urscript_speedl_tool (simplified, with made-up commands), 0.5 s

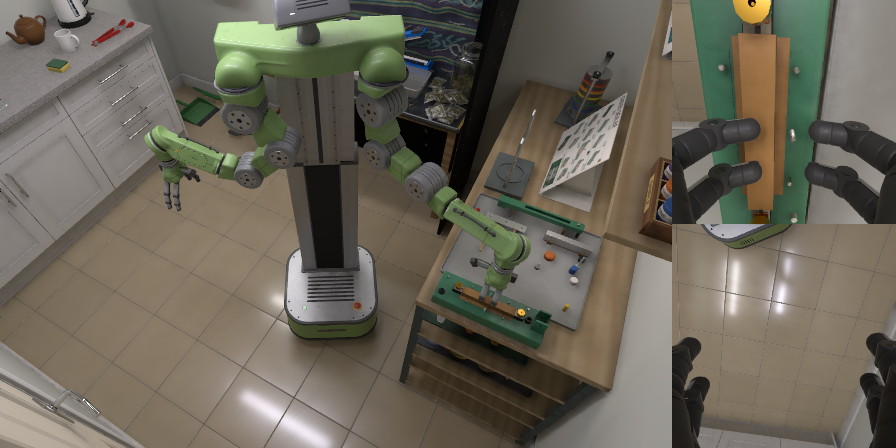R -608 1197 1105, 0 100 0, -29 0 -96, 126, tips 18 -74 147, 18 74 147, -18 74 147, -18 -74 147. L 447 1256 695, 1 100 0, 49 -1 87, 33, tips 18 24 130, 18 -25 131, -18 -24 131, -18 24 131. Base. Camera 1341, -3 79 62, 100 4 0

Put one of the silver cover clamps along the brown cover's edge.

right: speedl(in_tool([0.000, -0.001, 0.000, 0.00, 0.00, 0.00]), a=5)
right: rq_move(0)
right: set_thumb([0.000, 0.000, 0.000])
right: set_index([0.000, 0.000, 0.000])
right: set_middle([0.000, 0.000, 0.000])
right: set_ring([0.000, 0.000, 0.000])
left: speedl(in_tool([0.053, 0.230, 0.030, 0.01, -0.01, 0.02]), a=5)
left: rq_move(176)
left: set_thumb([0.000, 0.007, 0.000])
left: set_index([0.000, -0.003, 0.000])
left: set_middle([0.000, -0.006, 0.000])
left: set_ring([0.000, 0.006, 0.000])
set_base([0.000, 0.000, 0.000])
